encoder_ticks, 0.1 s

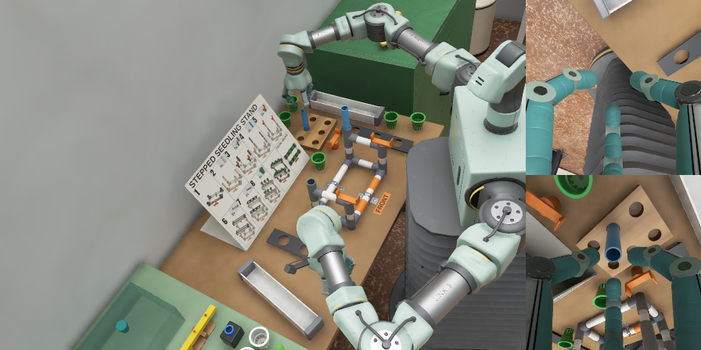R joints 98 57 -106 72 -114 100 -12, 544 -466 150, 0 0 -100, -100 7 0, 34, tips 0 -24 146, 22 13 146, -22 13 146. L joints 89 52 -80 121 -127 122 -10, 413 238 201, -2 0 -100, 80 -60 -2, 40, tips 0 28 146, 24 -14 147, -24 -14 147. Torso joints 330. Base. Camera 287 826 1329, 23 -62 -75, -97 -12 -20
3167,2692,844,2871,755,3180,1911,34,0,-24,146,22,13,146,-22,13,146,3062,2640,1140,3427,607,3437,1939,40,0,28,146,24,-14,147,-24,-14,147,330,0,0,2048

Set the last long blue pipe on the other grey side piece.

3153,2692,848,2873,756,3165,1921,33,0,-24,146,21,13,146,-22,13,146,3061,2639,1140,3426,607,3437,1939,40,0,27,146,24,-14,147,-24,-15,147,330,0,0,2048
